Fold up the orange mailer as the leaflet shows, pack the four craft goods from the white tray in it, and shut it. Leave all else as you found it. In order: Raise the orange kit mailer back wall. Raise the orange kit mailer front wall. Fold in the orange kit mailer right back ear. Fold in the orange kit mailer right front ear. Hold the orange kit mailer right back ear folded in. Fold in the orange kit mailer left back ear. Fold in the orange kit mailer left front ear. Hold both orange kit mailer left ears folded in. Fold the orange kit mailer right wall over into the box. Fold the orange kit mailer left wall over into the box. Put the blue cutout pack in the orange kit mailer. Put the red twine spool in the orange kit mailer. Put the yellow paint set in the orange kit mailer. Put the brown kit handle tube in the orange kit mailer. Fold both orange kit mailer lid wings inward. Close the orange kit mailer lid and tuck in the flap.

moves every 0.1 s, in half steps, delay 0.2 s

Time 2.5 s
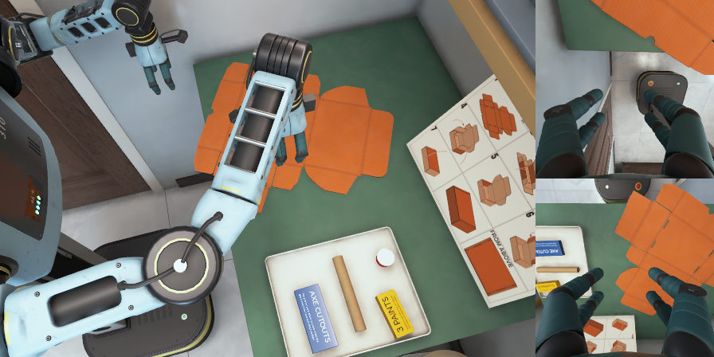C565 R500663345500600500476500597055t519466631i519538631m481538631r481462631e467620277 L424695415500600500524500403050t519531631i519465631m481465631r481535631e352664418

R498452496t500505500i500495500m500495500r500505500e499450503 L499450498t500495500i500505500m500505500r500495500e500446500
R499470498t500506500i500495500m500495500r500505500e499466503 L499470498t500495500i500505500m500505500r500495500e499462498
Rt500506500i500495500m500495500r500505500 Lt500494500i500505500m500506500r500494500
Rt500506500i500494500m500494500r500506500 Lt500494500i500506500m500506500r500494500
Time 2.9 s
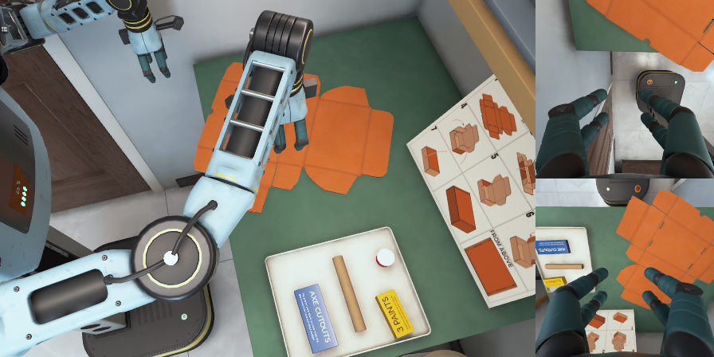C565 R500654345500600500476500597045t519472631i519533632m481533632r481467632e467613277 L424686415500600500524500403039t519525631i519470631m481470631r481530631e352657418

Rt500506500i500494500m500494500r500506500 Lt500494500i500506500m500506500r500494500
Rt500506500i500494500m500494500r500506500 Lt500494500i500506500m500506500r500494500
Rt500506500i500494500m500494500r500506500 Lt500494500i500506500m500506500r500494500
Rt500506500i500494500m500494500r500506500 Lt500494500i500506500m500506500r500494500
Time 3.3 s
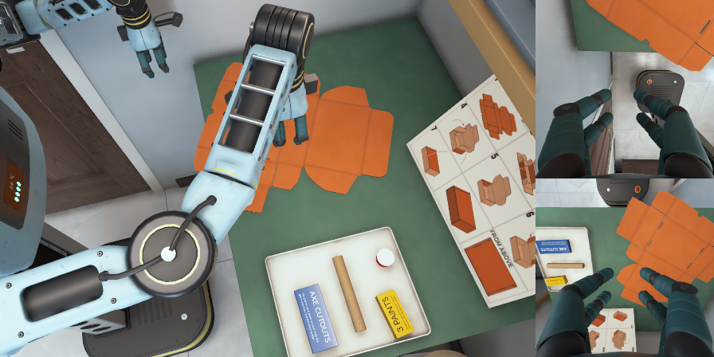C565 R500653346500600500476500597031t519479631i519527632m481527632r481473632e467611277 L424685415500600500524500403026t519518631i519476631m481476631r481524631e352655418

Rt500506500i500494500m500494500r500506500 Lt500494500i500506500m500506500r500494500
Rt500506500i500494500m500494500r500506500 L499500498500502500500t500494500i500506500m500506500r500494500
Rt500506500i500494500m500494500r500506500 L503502496502508499500t500494500i500506500m500506500r500494500
Rt500506500i500494500m500494500r500506500 L509504496501520497500t500495500i500506500m500506500r500494500e507508496
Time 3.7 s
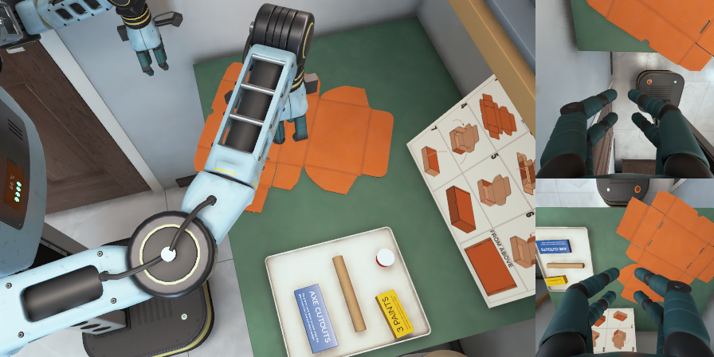C565 R500652346500600500476500597016t519487631i519520632m481520632r481480632e467611277 L424685415500600500524500403011t519511631i519483631m481483631r481517631e352655418

Rt500505500i500494500m500494500r500506500 L514510493502534495500i500506500m500506500r500494500e509514491
Ri500494500m500494500r500506500 L522514491501550493500i500506500m500506500r500494500e513520487
Ri500494500m500494500r500506500 L529518487503564492500i500506500m500506500r500494500e517522485
Ri500494500m500494500r500506500 L535522485504578491500t500497498i500505498m500504498r500496498e522524482
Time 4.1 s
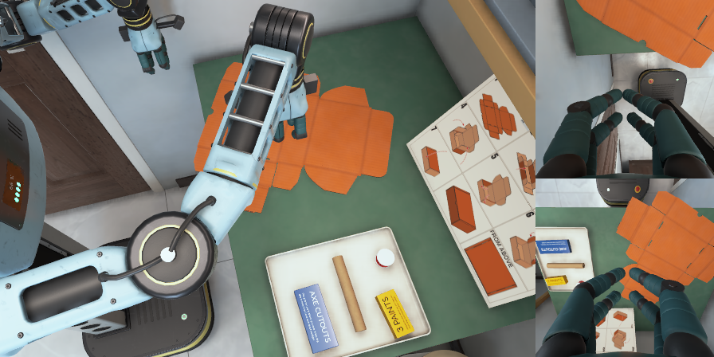C565 R500652345500600500476500597002t519494632i519513632m481513632r481487632e467611277 L426686414501600500515500401000t519504632i519490632m481490631r481510631e353656417

Rt500503498i500496498m500496498r500504498 L542524481508590489500i500505497m500504498r500496498e525528478
Rt500506497i500491496m500492496r500508496 L548526476510602488500e529530474
Rt500504498i500494497m500495497r500505497 L555526472513612487500t500496499i500506498m500505498r500495498e533532472
L560524468518622487500t500496499i500506498e536532469
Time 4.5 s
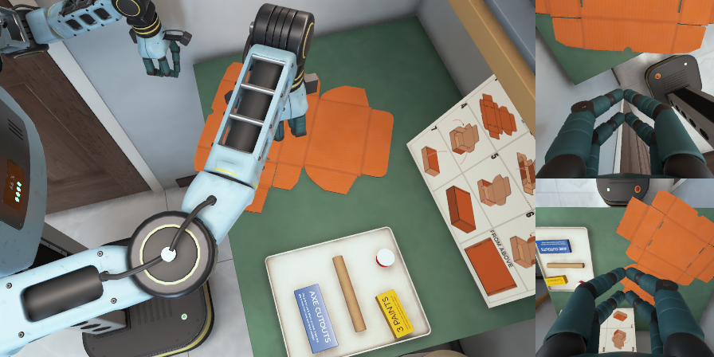C565 R500652346500600500476500597000t519495631i519508632m481507631r481493631e467611277 L433690412507600501466503406000t519504631i519492631m481494631r481507631e357661413

L566522462521628485500e539532467
L569518459525632487500e543530465
L573514454529634487500t500497498m500504498r500496498e546530463
L574510451534634487500i500505497e547526465
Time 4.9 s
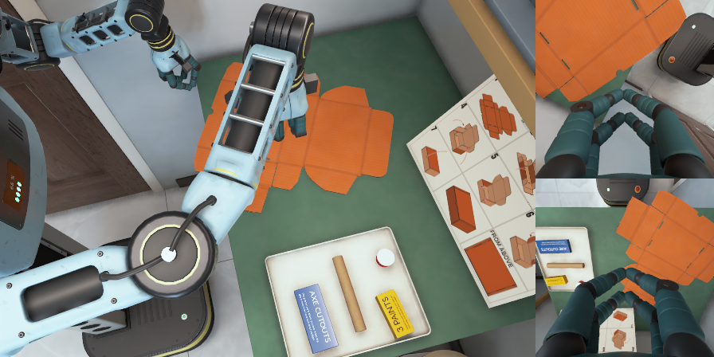C565 R500652346500600500476500597000t519496631i519508631m481506631r481494631e467611277 L442694408514599503419513443000t519504631i519492632m481494631r481507631e362665410

Ri500495497m500496498r500504498 L572506448537632488500e547524465
L570500447539628489500e546520466
Rt500502499i500495498 L567496446539620489500t500498499e544518467
Ri500495498 L563492448540612491500e542514468
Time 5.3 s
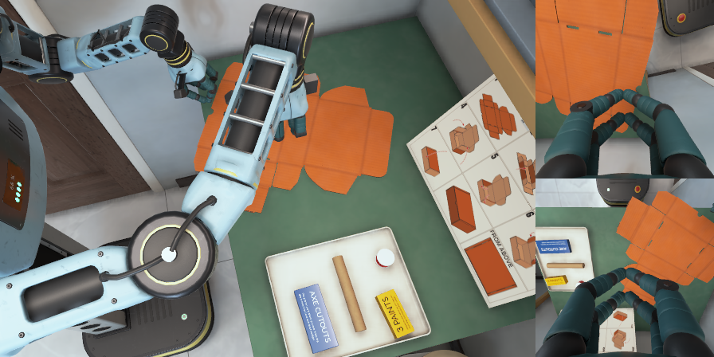C565 R500653346500600500476500597000t519496631i519508631m481506631r481494631e467611277 L454697400524597506404523518000t519504631i519492631m481494631r481507631e369669404

L556488452538600492500i500505498e539512471
Rm500497499r500503499 L550486457537586493500e534508474
L539488462532572493500e528506479
L531488469526558494500e521504485
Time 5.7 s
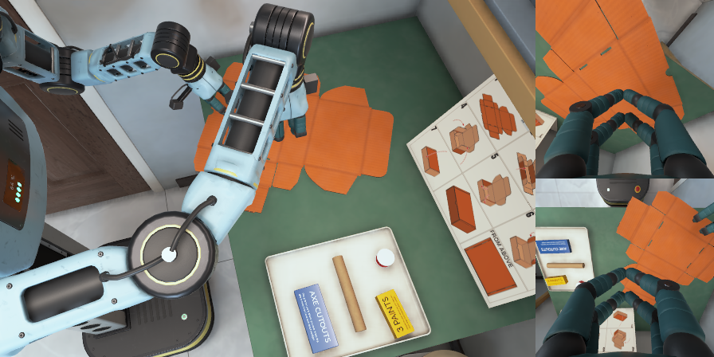C565 R500652345500600500476500597000t519495631i519508631m481506630r481494630e467611277 L466696391534593508443514581000t519505631i519492631m481494631r481507631e378672397

Ri500496498 L521490476521542496500e516504487
L513494487513526498500
hold
hold
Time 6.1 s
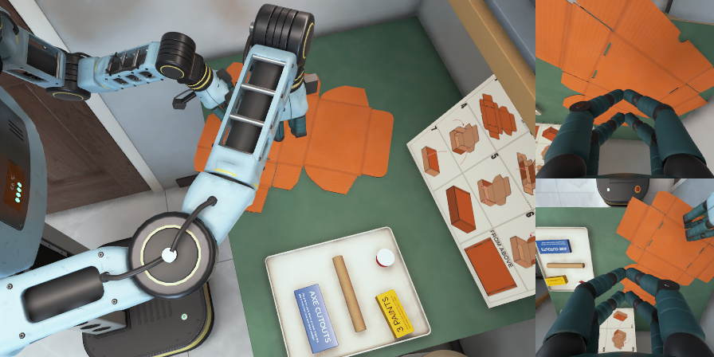C565 R500652345500600500476500597000t519495631i519508631m481507631r481493631e467611277 L472694386540591510473501596000t519505631i519492631m481494631r481507631e381673395

Lt500498499i500504498
hold
hold
R497500499
R496502504504496500500
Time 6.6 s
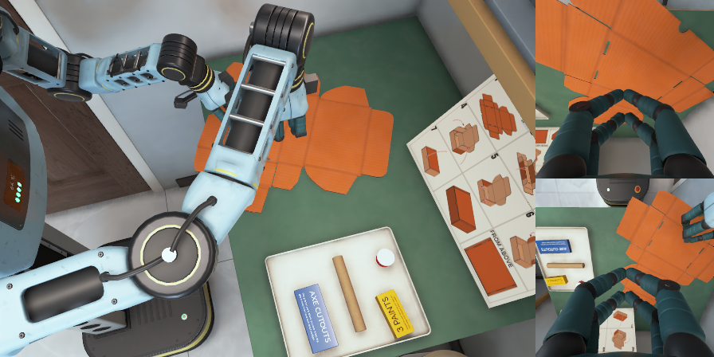C565 R500652345500600500476500597000t519495631i519508631m481507631r481493631e467611277 L473694386541591510476500597000t519505631i519492631m481494631r481507631e381673395

R488508517513486503500m500496498r500504498 Lm500503498
R479514533524474508500 Lr500497498
R468520552537460511500e502520486 L498498496
R455520570553446511500e504530480
R443516587568436511500t500501499i500496498e502540472 Lt500499499
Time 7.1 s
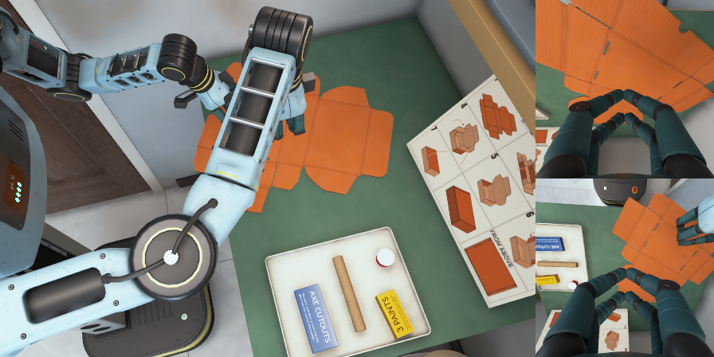C565 R498654348498600505469494595000t519495631i519508631m481506630r481494630e467613277 L473694386541591510476500597000t519505631i519492631m481493631r481506631e381673395

R431502599585432509500e501552470
R425482605602432502500e500560464
R425456605615436493500t500502499e495568460
R434428596628450483500m500497499r500503499e491574451 Lt500498499
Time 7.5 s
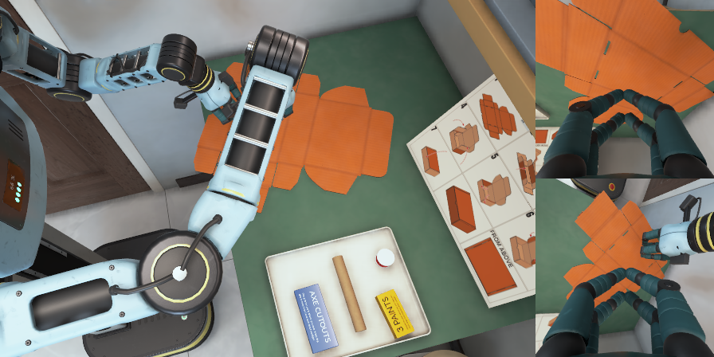C565 R488657365482589542438457566000t519495631i519508631m481506630r481494630e467621272 L473694386541591510476500597000t519505631i519492630m481494630r481507630e381673395

R452402578637468474500e486578446
R480384550637494465500e479582441
R518378518631524458500e473584437
R557388480616554455500e465586435
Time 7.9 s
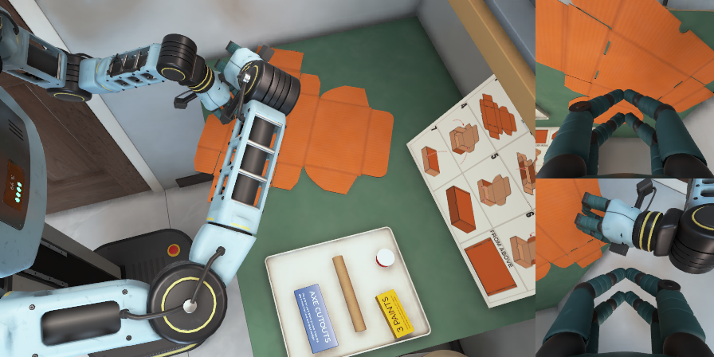C565 R478646381471552580422438512000t519495630i519508630m481507630r481493630e467629266 L473694386541591510476500597000t519505630i519492630m481494630r481507630e381673395

R593414444594580455500e458584434
R619454411562602460500e451582433
R630504381529616468500e444578434
R628562357492622479500e438572435
